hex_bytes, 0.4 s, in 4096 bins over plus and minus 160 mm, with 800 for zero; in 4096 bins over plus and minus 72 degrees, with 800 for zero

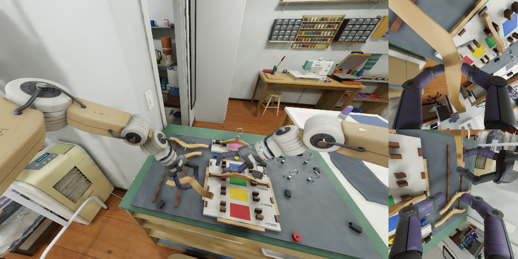R 109 423 301, -69 71 13, -70 -70 14, 26, tips 0 -21 146, 0 21 147. L -6 497 280, 54 84 -11, 70 -37 61, 23, tips 0 19 145, 0 -20 145. Base. Head 11 38. Camera 651, 0 62 78, 100 0 0

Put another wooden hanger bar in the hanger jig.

800800800800800800CBE8008008008008008007268CB82278A7B5B20EE9800800800800800800800800800800800
